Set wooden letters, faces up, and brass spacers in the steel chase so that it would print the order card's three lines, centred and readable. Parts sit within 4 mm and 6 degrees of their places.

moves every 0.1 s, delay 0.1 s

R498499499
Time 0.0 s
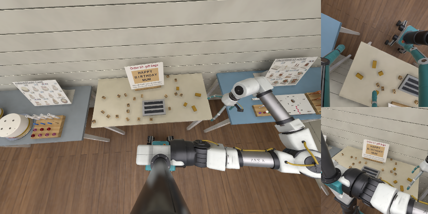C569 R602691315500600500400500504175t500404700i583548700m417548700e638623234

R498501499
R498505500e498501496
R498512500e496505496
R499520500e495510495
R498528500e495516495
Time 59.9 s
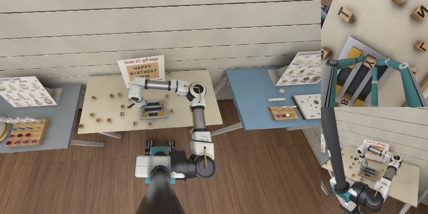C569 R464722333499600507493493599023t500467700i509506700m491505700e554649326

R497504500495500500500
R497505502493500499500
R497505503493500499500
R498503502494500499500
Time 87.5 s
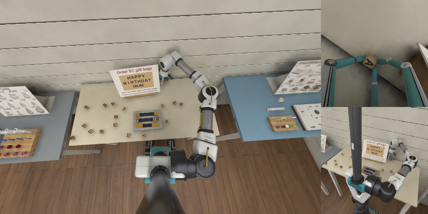C569 R510726401496599514402499480029t500464700i511507700m489507700e572651323

Rt500505500i497498500m503498500
Rt500505499m503497499
Rt500506499i497497499m504496499
Rt500506499i496495498m504495498
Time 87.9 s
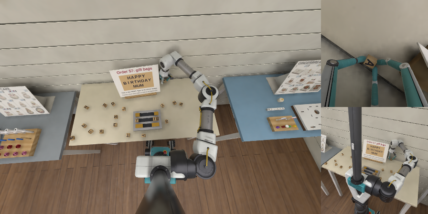C569 R510726401496599514402499480025t500467700i510507701m490507701e572651323

Ri496494498m504494498
Rt500506499m503494498
hold
hold
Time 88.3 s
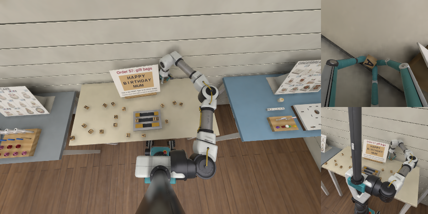C569 R510726401496599514402499480022t500466700i508505700m493505700e572651323

R499484499
R500471498500499500500
R504468496500494499500
R510476492501487498500e511486497
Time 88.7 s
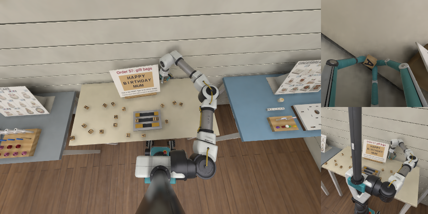C569 R510723400496599514402499480022t500466700i508505700m493505700e572650322

R520485485501474495500
R527488477502463493500
R528489467501453491500
R525492459501448490500
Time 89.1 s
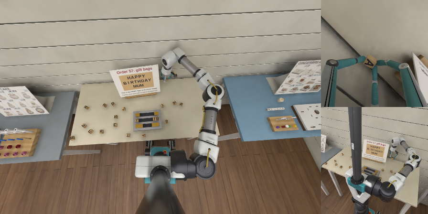C569 R516716396497599515412504453022t500466700i508505700m493505700e582644319

R516495454501445490500
R507496450500444490500
R497497448500444489500
R489496449500444489500
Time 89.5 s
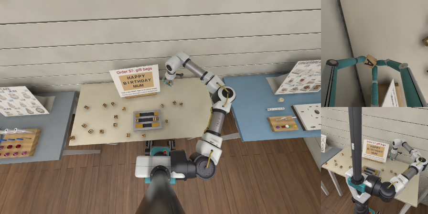C569 R521714382499599515454512412022t500466700i508505700m493505700e592643314

R482497451499444489500
R477497452499444489500
R473497453498445490500e492494503
R470497455498445490500e489492504
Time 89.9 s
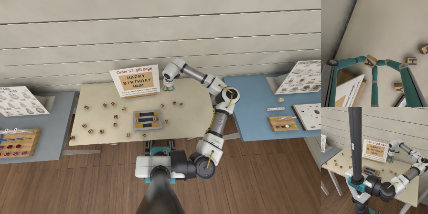C569 R516714367502599514515514402022t500466700i508505700m493505700e592641314

R469498456498445490500
R467499457498444490500
R466499459497444490500
R464499460497444490500
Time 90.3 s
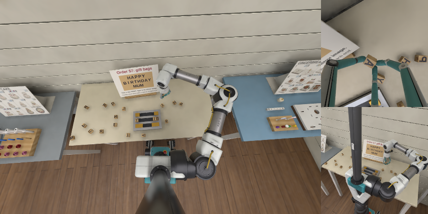C569 R506714353504599514569507428022t500466700i508505700m493505700e586639317

R464499461496444490500
R463500461496444490500
R462500461496444490500
R461501462496445491500
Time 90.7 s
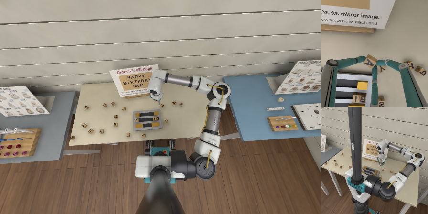C569 R496714343506599513597497474022t500466700i508505700m493505700e579638319

R461501463496445491500e460496508
R461501463495445491500
R461501464495444490500
R460502464494444490500
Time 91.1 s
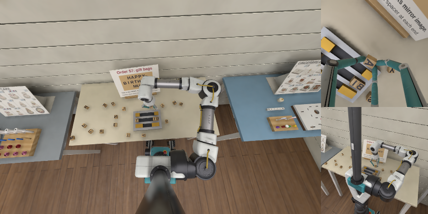C569 R484714332509599513593487534022t500466700i508505700m493505700e566637323

R459502465494444490500
R459502465494445491500
R459502465493445491500
R460502466493446491500
